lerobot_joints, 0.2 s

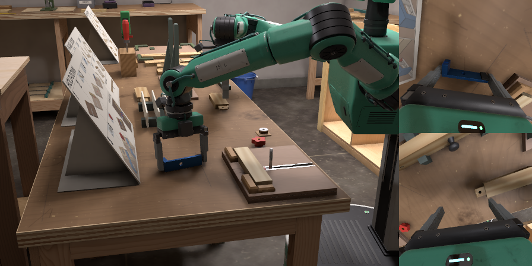R joints 102 19 -85 98 102 -97 80, 534 -1 91, 0 0 -100, 0 -100 0, 110. L joints -51 140 30 81 122 -71 -45, 654 426 19, -4 9 -99, -90 -43 0, 110. Torso joints 393. Base. Camera 578 1480 503, 3 -93 -36, -100 -3 -1
{"right_j1.pos": 101.6, "right_j2.pos": 18.7, "right_j3.pos": -85.1, "right_j4.pos": 97.6, "right_j5.pos": 102.0, "right_j6.pos": -97.0, "right_j7.pos": 80.1, "right_grip.pos": 100, "left_j1.pos": -50.5, "left_j2.pos": 140.4, "left_j3.pos": 30.2, "left_j4.pos": 81.1, "left_j5.pos": 122.3, "left_j6.pos": -71.5, "left_j7.pos": -44.7, "left_grip.pos": 100, "t1.pos": 393.0, "forward.pos": 0.0, "left.pos": 0.0, "turn_left.pos": 0.0}

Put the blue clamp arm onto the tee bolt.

{"right_j1.pos": 101.6, "right_j2.pos": 18.7, "right_j3.pos": -85.1, "right_j4.pos": 97.6, "right_j5.pos": 102.0, "right_j6.pos": -97.0, "right_j7.pos": 80.1, "right_grip.pos": 100, "left_j1.pos": -49.9, "left_j2.pos": 135.8, "left_j3.pos": 32.0, "left_j4.pos": 82.3, "left_j5.pos": 123.8, "left_j6.pos": -68.5, "left_j7.pos": -46.4, "left_grip.pos": 100, "t1.pos": 392.9, "forward.pos": -0.2, "left.pos": -0.1, "turn_left.pos": 0.0}
